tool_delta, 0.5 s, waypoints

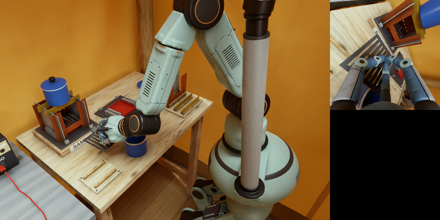R -228 613 674, -67 57 47, 27 -41 87, 0, tips 0 -9 146, 4 2 145, -7 7 146. Base. Camera 730, 0 60 80, 100 0 0

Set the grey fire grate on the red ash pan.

R458679592503502497532t500527481i473485475m529475470 B500500500
